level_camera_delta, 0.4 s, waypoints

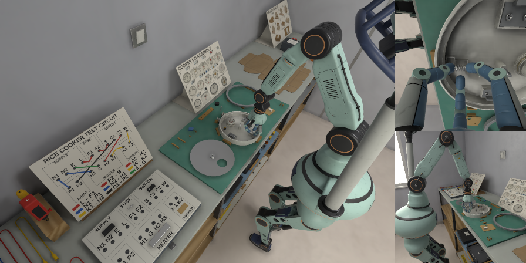R 344 921 847, 0 100 0, -38 1 92, 19, tips 0 -19 146, 17 10 146, -12 7 144. Base. Camera 967, 3 74 67, 100 -4 0

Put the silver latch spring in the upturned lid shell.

R499503500500500500485t500504498i497495498m500500500 B500500500
